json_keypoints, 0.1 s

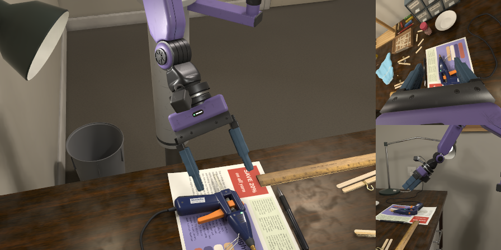R 405 381 886, 33 65 -69, 68 -67 -31, 76. Camera 786 550 1358, -64 -40 -66, -52 85 0
{"arm": {"points": [365.8, 303.6, 968.3, 372.5, 413.7, 900.7, 437.8, 349.2, 871.0]}}

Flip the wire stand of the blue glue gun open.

{"arm": {"points": [362.7, 298.6, 977.6, 364.9, 412.6, 911.7, 438.4, 340.3, 878.1]}}
